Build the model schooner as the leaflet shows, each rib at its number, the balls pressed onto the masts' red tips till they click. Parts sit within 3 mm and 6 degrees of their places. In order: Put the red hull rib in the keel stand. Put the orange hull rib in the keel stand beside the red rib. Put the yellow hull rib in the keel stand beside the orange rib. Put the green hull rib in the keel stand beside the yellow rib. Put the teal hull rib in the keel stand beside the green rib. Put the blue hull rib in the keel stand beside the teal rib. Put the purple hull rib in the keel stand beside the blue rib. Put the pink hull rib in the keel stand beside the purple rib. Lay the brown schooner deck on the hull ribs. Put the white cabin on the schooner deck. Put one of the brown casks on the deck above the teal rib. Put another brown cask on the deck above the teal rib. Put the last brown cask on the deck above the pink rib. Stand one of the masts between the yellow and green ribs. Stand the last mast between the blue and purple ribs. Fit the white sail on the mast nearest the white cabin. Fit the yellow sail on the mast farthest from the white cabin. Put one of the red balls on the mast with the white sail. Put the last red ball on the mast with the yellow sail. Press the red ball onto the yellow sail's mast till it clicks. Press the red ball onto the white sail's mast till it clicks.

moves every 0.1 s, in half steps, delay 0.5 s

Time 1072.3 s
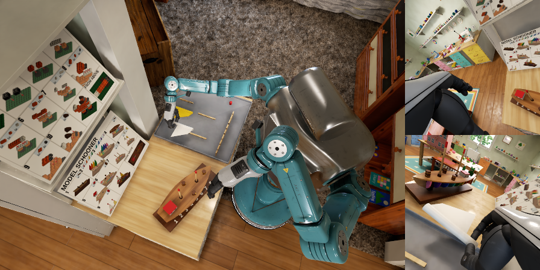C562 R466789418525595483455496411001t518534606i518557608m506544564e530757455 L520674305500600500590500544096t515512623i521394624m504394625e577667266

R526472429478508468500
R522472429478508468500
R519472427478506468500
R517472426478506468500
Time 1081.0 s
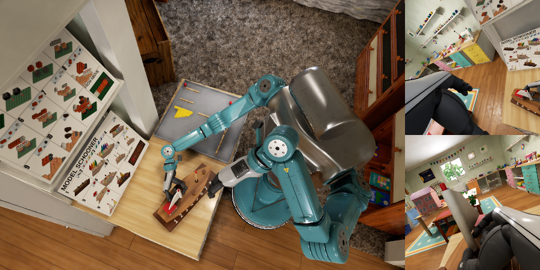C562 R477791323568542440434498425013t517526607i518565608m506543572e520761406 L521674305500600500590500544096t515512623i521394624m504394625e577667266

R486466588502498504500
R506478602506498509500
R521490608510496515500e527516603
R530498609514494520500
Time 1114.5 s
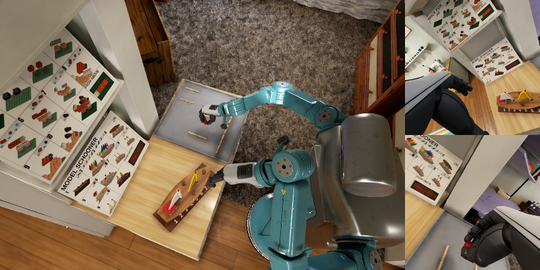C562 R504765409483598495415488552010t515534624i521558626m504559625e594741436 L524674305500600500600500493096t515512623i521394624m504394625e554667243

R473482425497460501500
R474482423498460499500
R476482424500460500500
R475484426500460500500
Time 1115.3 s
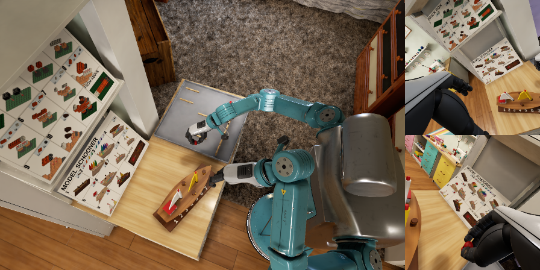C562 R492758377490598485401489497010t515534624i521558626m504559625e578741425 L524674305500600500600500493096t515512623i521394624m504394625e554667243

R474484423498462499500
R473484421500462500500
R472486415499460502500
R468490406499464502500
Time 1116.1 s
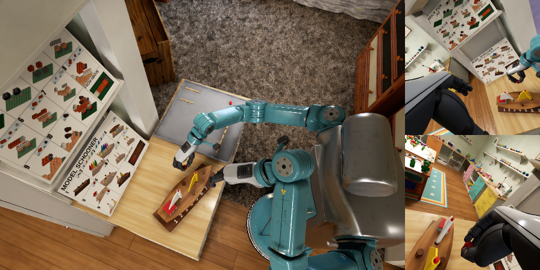C562 R482751344500598481419489443010t515534624i521558626m504559625e559733404 L524674305500600500600500493096t515512623i521394624m504394625e554667243

R500500504
hold
R496508488500496500500
R490520470500492500500
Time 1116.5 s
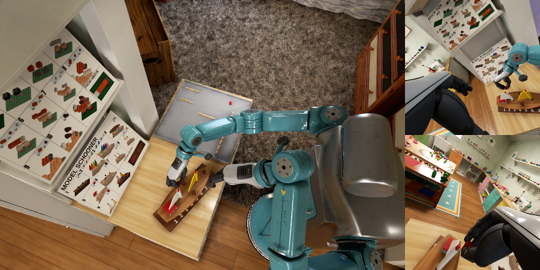C562 R477750328504598481431489429010t515534624i521558626m504559625e552725387 L524674305500600500600500493096t515512623i521394624m504394625e554667243

R489522468500492500500
R494514480
hold
hold
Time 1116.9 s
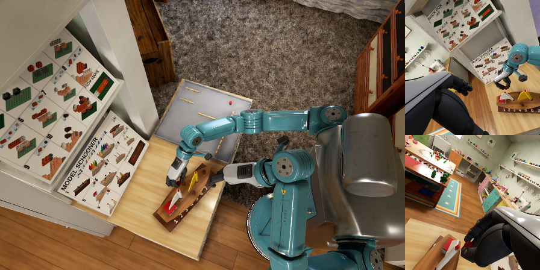C562 R477750328503598481431488429010t515534624i521558626m504559625e552725387 L524674305500600500600500493096t515512623i521394624m504394625e554667243

hold
R502502501495500504500
R504504505490500508500
R506508506489500510500
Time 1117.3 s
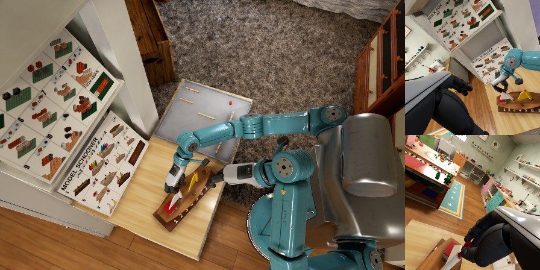C562 R475754323504598481434488426010t515534624i521558626m504559625e551724380 L524674305500600500600500493096t515512623i521394624m504394625e554667243

R506506506489500510500
R503504502
hold
R500500500499500502500
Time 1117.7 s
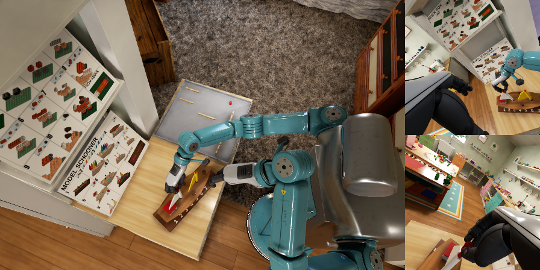C562 R475754323502598479434485426010t515534624i521558626m504559625e551725381 L524674305500600500600500493096t515512623i521394624m504394625e554667243

hold
hold
hold
R498500499
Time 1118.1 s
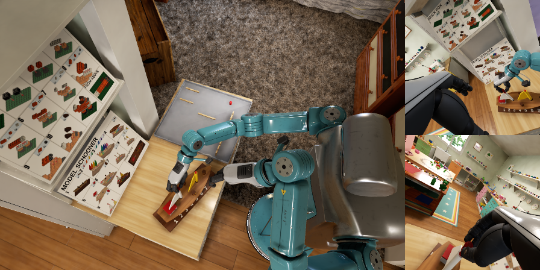C562 R476755324497596473435478427010t515534624i521558626m504559625e554731386 L524674305500600500600500493096t515512623i521394624m504394625e554667243

R497502498
R497504498499500497500
R498506499
R500508500500500500500
R500508500
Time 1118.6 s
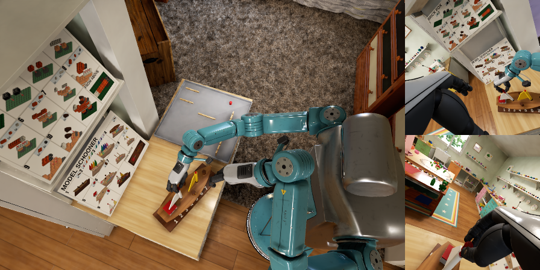C562 R476755324496596473435477427010t515534624i521558626m504559625e554731386 L524674305500600500600500493096t515512623i521394624m504394625e554667243

hold
hold
Rt499506498i499499499m501495498
Rt499504499i499500500
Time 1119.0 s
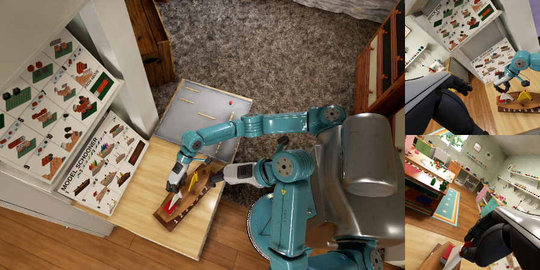C562 R476756324497596473435477427010t515534624i521558626m504559625e554731385 L524674305500600500600500493096t515512623i521394624m504394625e554667243

Rt499503500i500501501m501496499
Rt499503499
R500496500
R500492500t498505499i500499500m500494498
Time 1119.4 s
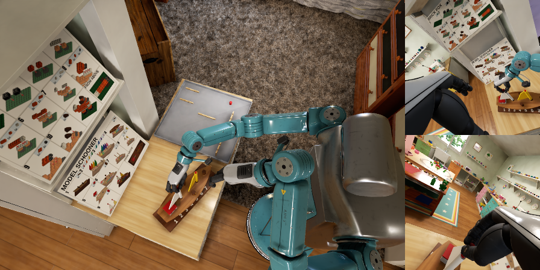C562 R475757324497596473435477427005t517537623i521553624m504561625e554732385 L524674305500600500600500493096t515512623i521394624m504394625e554667243

R500490500
hold
R500496500
Rt499506498
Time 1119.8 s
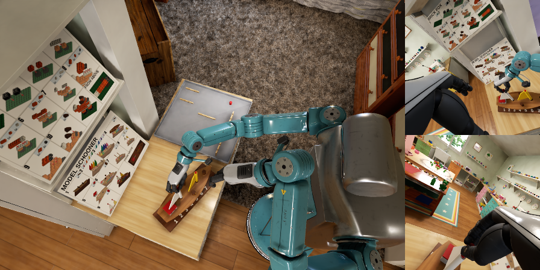C562 R476757324497596473435477427006t517536624i521554625m504561626e554732385 L524674305500600500600500493096t515512623i521394624m504394625e554667243

hold
hold
R502478508t498506498m500494497
R501464522
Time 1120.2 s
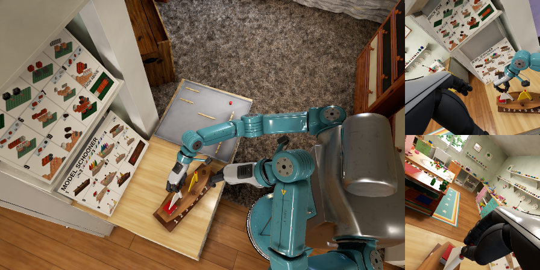C562 R476755324497596473435477427006t516536624i521554625m504560626e554731385 L524674305500600500600500493096t515512623i521394624m504394625e554667243

R503486553499502502500t498507498m501493497
R505528585496506502500
R507552600492512505500i500499499
R507558600490518508500t498508497e551556578
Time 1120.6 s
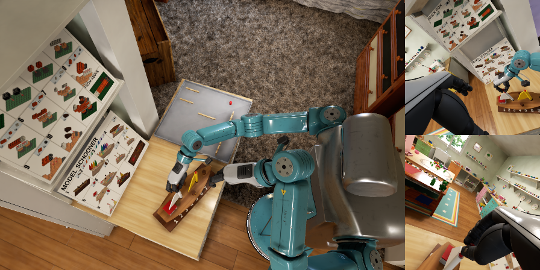C562 R476755324497596473435477427006t516536624i521554625m504560626e554731386 L524674305500600500600500493096t515512623i521394624m504394625e554667243

R508564594489520510500e557556572
R509570590488522509500
R507576584488522509500
R506580579487522511500
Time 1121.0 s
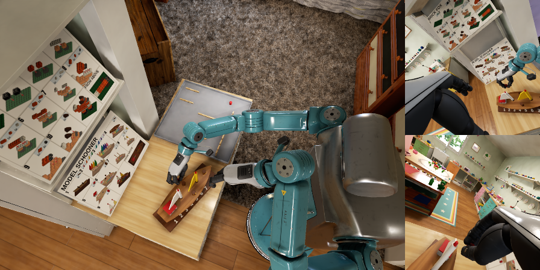C562 R476753334495596472434476429006t516536624i521554625m504560626e556733393 L524674305500600500600500493096t515512623i521394624m504394625e554667243

R505590569488522512500
R505598557489522510500
R505604543489520510500
R503602530490516508500
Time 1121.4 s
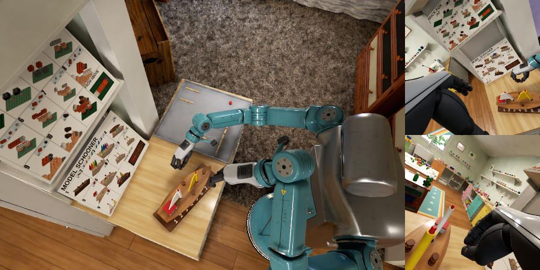C562 R477766354485593466426466441006t516537624i521554624m505560626e567745408 L524674305500600500600500493096t515512623i521394624m504394625e554667243

R501586517495510504500
R500562507499506502500
R501532503
R500512500500500500500
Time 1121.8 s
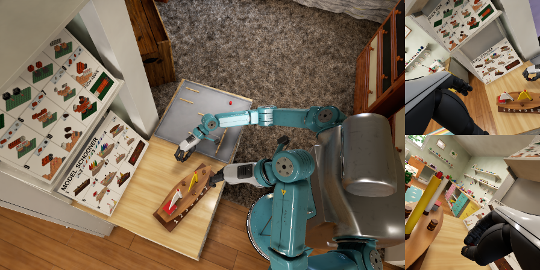C562 R478785369472588461421456457006t516537624i521554624m505560626e579756412 L524674305500600500600500493096t515512623i521394624m504394625e554667243

Ri500500501
hold
R500498500
R500502500
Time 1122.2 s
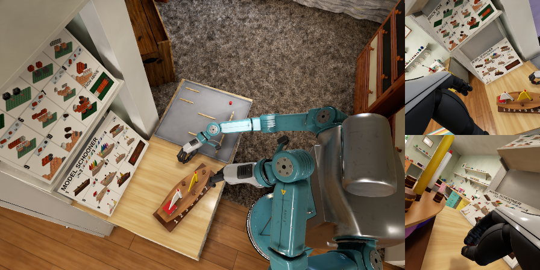C562 R478801373466585460420451466006t516537624i521554624m505560626e583762406 L524674305500600500600500493096t515512623i521394624m504394625e554667243

R500512500m500492496
R500518500
R500518500
R500520500
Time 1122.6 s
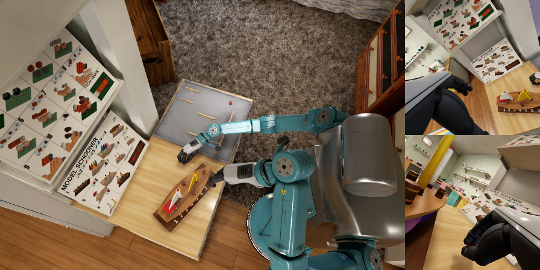C562 R478804373465585460420451466006t516537624i521554625m505560626e582763405 L524674305500600500600500493096t515512623i521394624m504394625e554667243

R500520500
R500518500
R500514500
R498508499t497507498
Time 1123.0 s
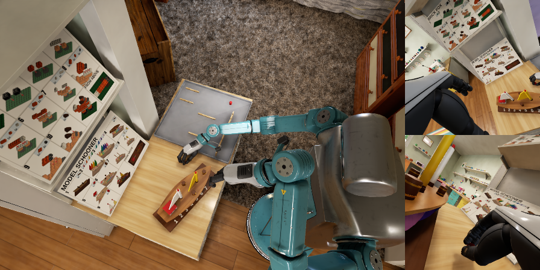C562 R478806373465585460420451466006t516537624i521554625m505560625e582763404 L524674305500600500600500493096t515512623i521394624m504394625e554667243

hold
hold
hold
Rt499504499m500496499
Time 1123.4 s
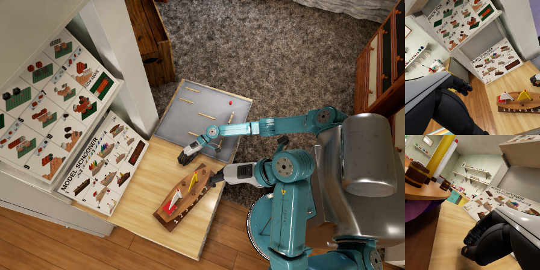C562 R478810373465585460420451466006t516537624i521554625m504560625e581763402 L524674305500600500600500493096t515512623i521394624m504394625e554667243

Rt501500500m500499500
Rt500499500i500501500m500501500
Rt500498500i500502500m500502500
Ri500503500m500502499
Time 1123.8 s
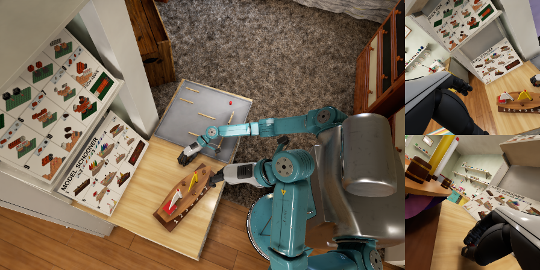C562 R478811373465585460420451466006t515536624i521554625m504560625e581763401 L524674305500600500600500493096t515512623i521394624m504394625e554667243

Rt500497499i500504500m500503499
Rt500492500i500512500m500508500
Rm500506500
Rm500503500
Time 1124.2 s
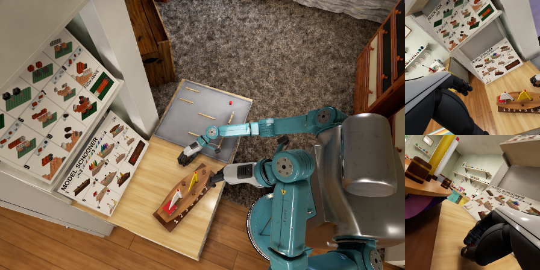C562 R478811373465585460420451466008t516535624i521554625m504561626e581763401 L524674305500600500600500493096t515512623i521394624m504394625e554667243

Ri500504500
hold
hold
hold
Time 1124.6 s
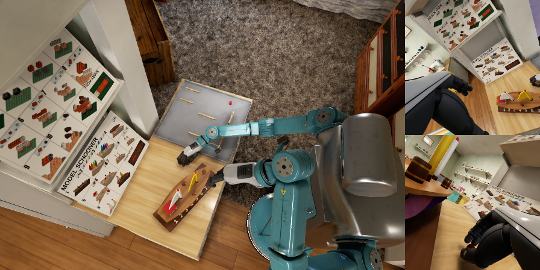C562 R478811373465585460420451466016t515531624i521559625m504565625e581763401 L524674305500600500600500493096t515512623i521394624m504394625e554667243

hold
R500488500
R500470500
R502460501
R502462501
R500472500
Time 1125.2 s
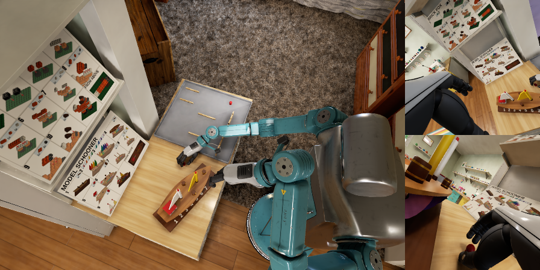C562 R478811373465585460420451466028t515526624i521568625m504568625e581763401 L524674305500600500600500493096t515512623i521394624m504394625e554667243

hold
R500496500
hold
hold
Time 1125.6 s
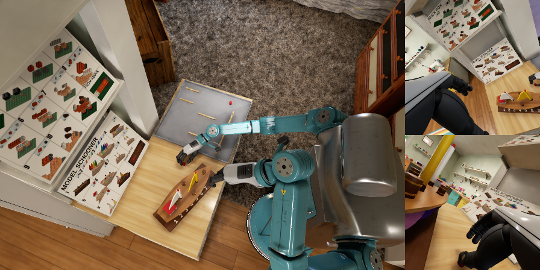C562 R478806373465585460420451466028t515526624i521568625m504568625e582763404 L524674305500600500600500493096t515512623i521394624m504394625e554667243

hold
Rt500496501i500505502m500496498
Rt499485502i498518503m501484487
Rt500472501i496530501m501478470
Rt500468498i495530497m501481459
Rt501475497i496520496m501491465
Rt500487497m501498479
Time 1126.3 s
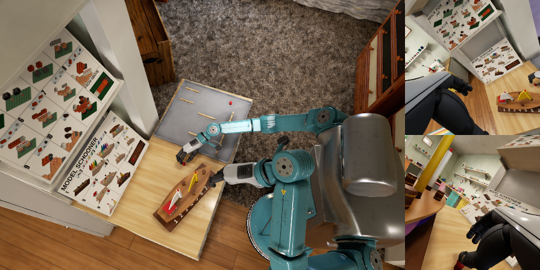C562 R478802373465585460420451466028t515526624i521568625m504568625e583762406 L524674305500600500600500493096t515512623i521394624m504394625e554667243

Rm501498493
Rm500500497
hold
hold
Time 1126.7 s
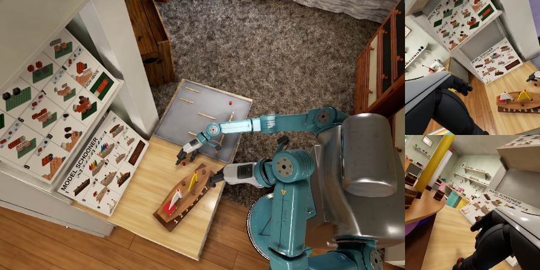C562 R478802373465585460420451466055t515501626i518597627m505546596e583762406 L524674305500600500600500493096t515512623i521394624m504394625e554667243

hold
hold
R498498499504500500500t500506502i500497501
R497498501506498501500t500511501i500492501
R497498501512496503500t500515501i500487501
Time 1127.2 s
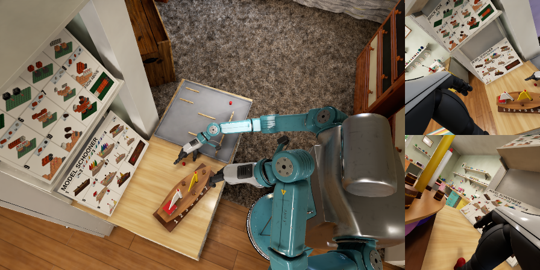C562 R478802373465585460420451466071t515488623i516604624m506544574e583762406 L524674305500600500600500493096t515512623i521394624m504394625e554667243

R497498498518494501500i500489500
R497496498522494502500t500510500i500490500
R497498498524494503500t500512500i500490500
R498500499526494504500t500513500i500489500e492486514
R497500498526492504500t500511500i500490500
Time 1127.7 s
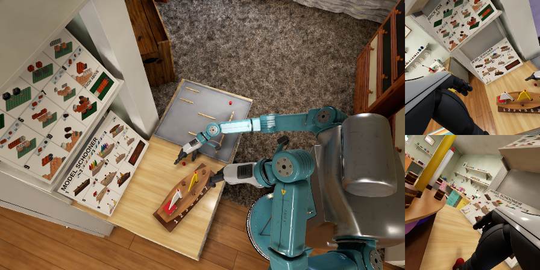C562 R478802373465586462420452465064t515493624i516600626m506544574e583762406 L524674305500600500600500493096t515512623i521394624m504394625e554667243

R498500499526492504500t500509500i500489500
R499502497526492504500t500509500i500489500
R499502497526494504500t500508500i500494500
R499504497526494504500t500503500i499496500
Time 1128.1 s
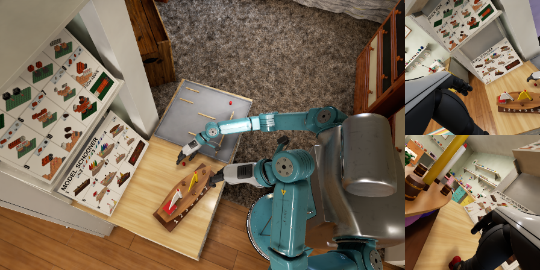C562 R477802373465590475423457453039t515510625i516584626m506544574e581760408 L524674305500600500600500493096t515512623i521394624m504394625e554667243

R499504497527492502500i500497499
R500502496525492501500t500501500i500498500
R499502495524494503500
R500504496526494504500
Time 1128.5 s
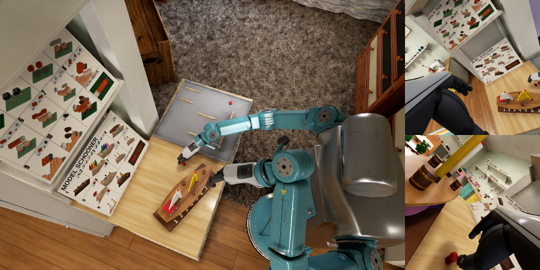C562 R477802373463592490427465441021t515522625i516571626m506544574e580758409 L524674305500600500600500493096t515512623i521394624m504394625e554667243

R499504497526492504500
R501504498526492504500
R501504498526494504500
R500504496524494503500
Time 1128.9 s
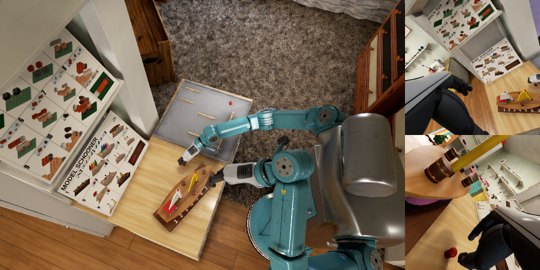C562 R476803373461592506431475432017t515524625i516568626m506544574e578757409 L524674305500600500600500493096t515512623i521394624m504394625e554667243

R500504496522494502500
R499504497521494504500
R501504498515496502500
R501504498511496502500
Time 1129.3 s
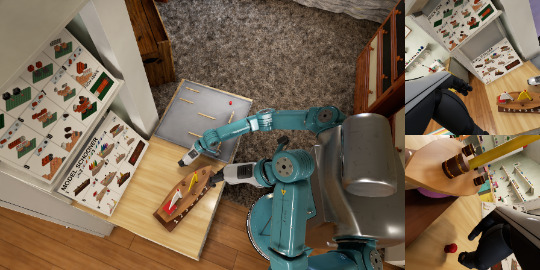C562 R476804373458588521436487425016t515525625i516568626m506544574e577757408 L524674305500600500600500493096t515512623i521394624m504394625e554667243

hold
hold
hold
R501508503501502498500
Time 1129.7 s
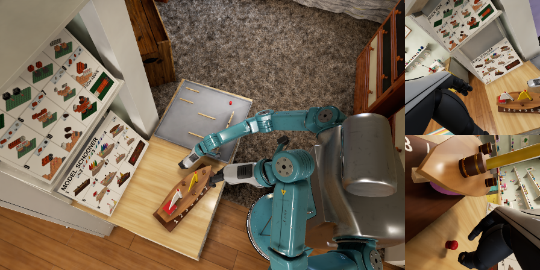C562 R476805373455583533439498421016t515525625i516568626m506544574e576757406 L524674305500600500600500493096t515512623i521394624m504394625e554667243

R502516504
R503524502
R502528501
R501528498
R501528498
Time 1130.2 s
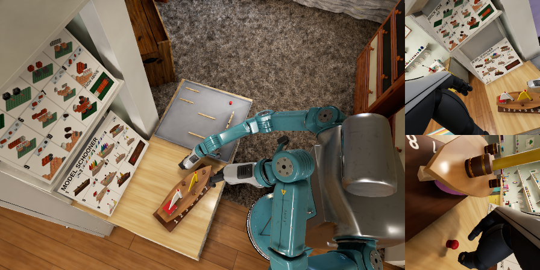C562 R476805373454582535440500420016t515525625i516568626m506544574e576757406 L524674305500600500600500493096t515512623i521394624m504394625e554667243

R500520500
R499514502
R500506500
hold
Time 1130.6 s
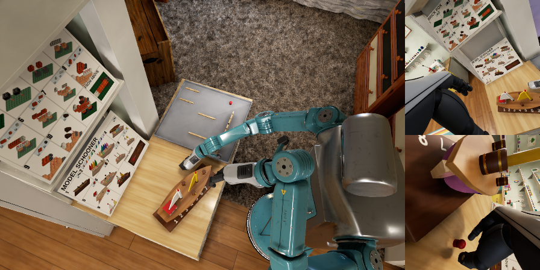C562 R477809374455582535440501420016t515525625i516568626m506544574e577758405 L524674305500600500600500493096t515512623i521394624m504394625e554667243

hold
Ri499500499
hold
Rt500506500i500494500
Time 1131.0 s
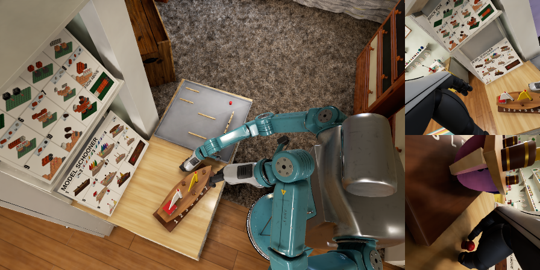C562 R477814374455582535440501420016t515525625i516568626m506544574e577759403 L524674305500600500600500493096t515512623i521394624m504394625e554667243

Ri500496500
Rt500506500i500495500
Rt500506500i500494500
Rt500506500
Rt500506500i500495500
Rt500502499
Rt501505498i501494498m500500499
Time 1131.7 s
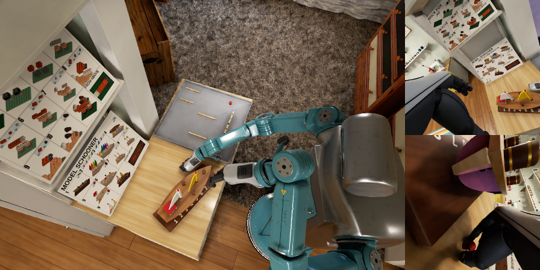C562 R477814374455582535440501420011t515529625i515565626m506544574e577759403 L524674305500600500600500493096t515512623i521394624m504394625e554667243

Rt501509497i502490497m500500497
hold
Rt501506498i501494498m500500497
Rt501505499i501496499m500500497
